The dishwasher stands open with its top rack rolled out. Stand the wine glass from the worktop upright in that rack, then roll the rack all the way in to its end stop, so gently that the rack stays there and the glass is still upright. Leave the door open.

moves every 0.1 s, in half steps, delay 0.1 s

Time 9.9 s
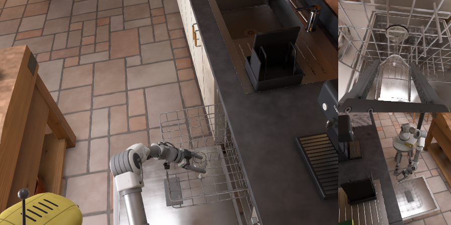C549 R503823442571570508489500599067e439714385

hold
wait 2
R499500502500500500512
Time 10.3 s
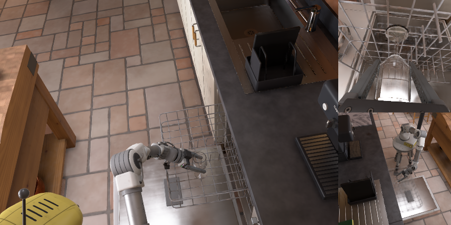C549 R503823442570571508489500599067e439714385

hold
hold
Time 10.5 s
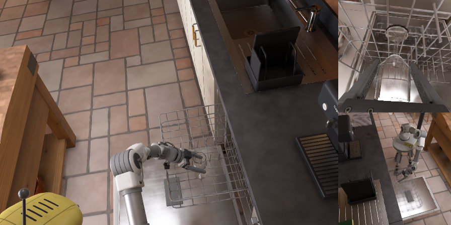C549 R503823443570571508489500599079e439714385

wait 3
R498498499
R496494499
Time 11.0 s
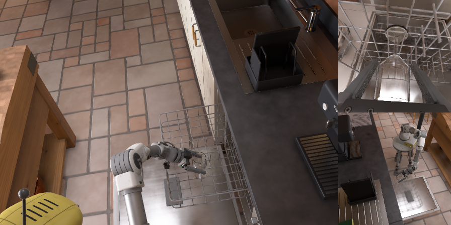C549 R503823443570571508489500599079e439714385

R491486499
R484472499
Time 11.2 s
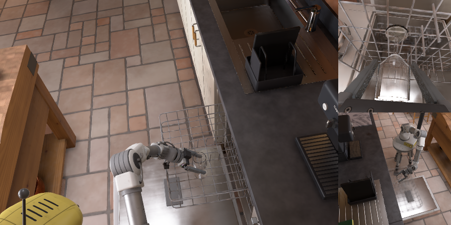C549 R503822443570571508489500599079e439714384

R473462496
R457458495
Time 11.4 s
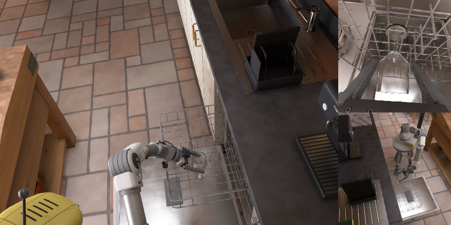C549 R501819442570571508488500599079e438712383

R441464494
R422476497501500498500
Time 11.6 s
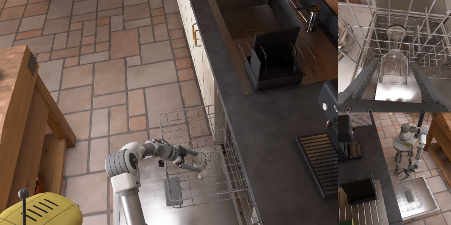C549 R494814442570571508488500599079e435707380

R408488503501498496500
R398498515500496493500
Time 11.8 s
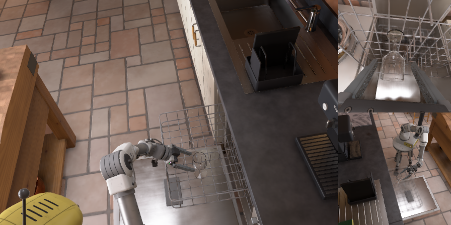C549 R488813441571570508488500599079e433706379

R394506527501494488500
R392510537503494485500
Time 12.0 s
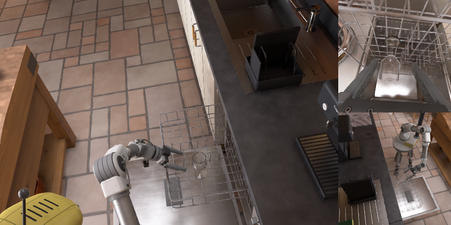C549 R478813443572568510487500599079e428707378

R396514543504492483500
R404518541503492485500
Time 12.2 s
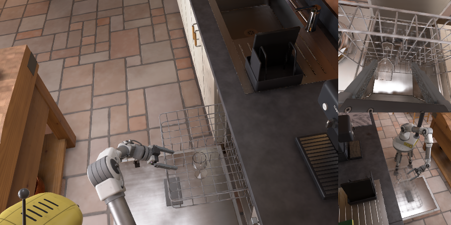C549 R465814448577563513484500599079e418716378

R416526534502492487500
R431532523501494491500
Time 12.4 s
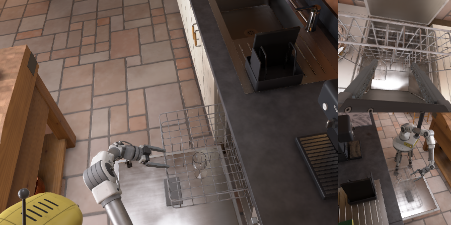C549 R458816451579560515482500598079e416719378

R449536511
R469530506501498498500
